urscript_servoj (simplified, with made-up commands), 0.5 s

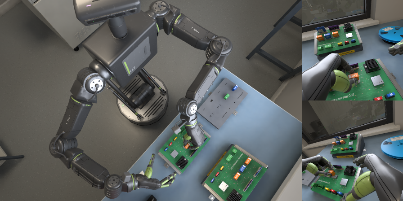R joints 27 69 -20 98 115 -49 22, 498 -282 104, -2 85 -53, 100 3 1, 96, tips 15 -12 123, 21 106 124, 4 106 125, -13 107 122, -28 104 102. L joints 88 8 -90 91 -132 66 -75, 526 -143 68, 4 -47 -88, -100 -7 -1, 0, tips 14 -37 124, 16 -58 125, 6 -45 63, -10 -43 56, -22 -42 51. Torso joints 337. Base. Camera 433 -226 842, -23 17 -96, 74 67 -6
right: servoj([0.4681, 1.1982, -0.3413, 1.7152, 2.0129, -0.8586, 0.3765])
right: rq_move(0)
right: set_thumb([0.015, -0.012, 0.123])
right: set_index([0.021, 0.106, 0.124])
right: set_middle([0.004, 0.106, 0.125])
right: set_ring([-0.013, 0.107, 0.122])
right: set_little([-0.028, 0.104, 0.102])
left: servoj([1.5415, 0.1439, -1.5706, 1.5940, -2.3008, 1.1489, -1.3042])
left: rq_move(255)
left: set_thumb([0.014, -0.037, 0.124])
left: set_index([0.016, -0.058, 0.125])
left: set_middle([0.006, -0.045, 0.063])
left: set_ring([-0.010, -0.043, 0.056])
left: set_little([-0.022, -0.042, 0.051])
set_torso([0.337])
set_base([0.000, 0.000, 0.0000])

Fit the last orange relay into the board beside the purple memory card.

right: servoj([0.4678, 1.1981, -0.3408, 1.7143, 2.0136, -0.8590, 0.3755])
left: servoj([1.5265, 0.1577, -1.5753, 1.6128, -2.3359, 1.1255, -1.2865])
left: set_thumb([0.023, -0.077, 0.101])
left: set_index([0.024, -0.021, 0.103])
left: set_ring([-0.010, -0.044, 0.056])
set_base([0.000, 0.000, -0.0001])
